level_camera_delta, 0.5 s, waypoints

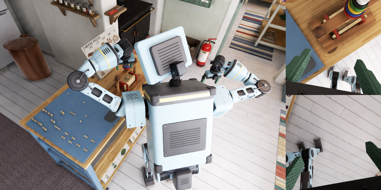R 546 954 954, 0 100 1, 98 -1 21, 110. L -87 765 886, -8 95 30, 97 0 25, 78. Base. Camera 1892, 3 76 65, 100 -4 0

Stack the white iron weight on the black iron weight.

R500500500499501500500 L500506498500500500500 B500501500
